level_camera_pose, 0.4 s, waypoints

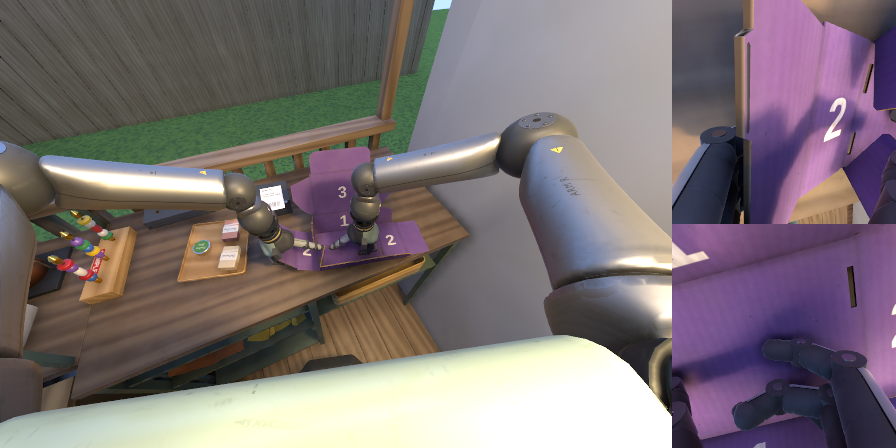R 85 649 389, 5 100 7, 100 -5 1, 58, tips 0 -97 132, 23 -7 135, 0 -21 98, -23 -5 133. L -142 624 342, 17 98 10, 97 -18 18, 73, tips 0 98 131, 23 6 134, 0 7 134, -23 7 135. Base. Head -7 53. Camera 657, 0 80 60, 100 0 0
R521662347505600507600495501058t500500500i500500500m500500500r500500500 L464656336517598510597482518073t500500500i500500500m500500500r500500500 B500500500 E500500

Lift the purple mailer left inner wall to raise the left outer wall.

R522665347510599508599490500043t500507505r500508507 L469651337523597512595475517074i500502500 E499501
